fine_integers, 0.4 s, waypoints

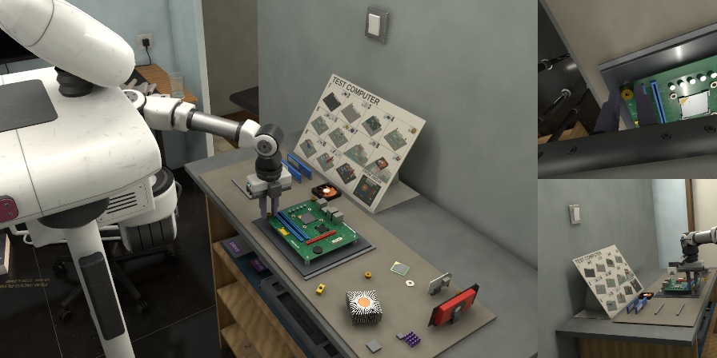R 589 104 58, 0 0 -100, 100 -9 0, 21. Base. Camera 84 -765 827, 42 72 -55, 86 -50 0
58850,10404,5802,-23222,-21146,-41,2077,0,0,0

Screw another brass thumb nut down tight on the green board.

58862,10414,5843,-15013,-27569,-13,0,-16,1,1
